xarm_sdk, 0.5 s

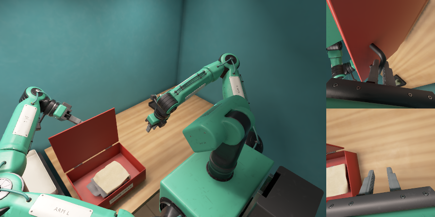R 478 -91 166, 39 13 -91, 0 -99 -14, 29. L 606 187 274, -48 -58 -66, 81 0 -58, 10. Base. Camera -63 374 841, 56 -56 -61, -69 -72 3
right.set_servo_cartesian([477.9, -91.2, 166.0, -171.6, -22.4, -3.2])
right.set_gripper_position(222)
left.set_servo_cartesian([605.9, 187.3, 274.2, -138.5, 28.1, 112.6])
left.set_gripper_position(76)
base.move(0.0, 0.0, 0.0)

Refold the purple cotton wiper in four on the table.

right.set_servo_cartesian([472.8, -195.0, 160.7, -171.7, -21.8, -3.5])
left.set_servo_cartesian([606.3, 187.2, 277.2, -138.4, 28.1, 112.9])
left.set_gripper_position(65)
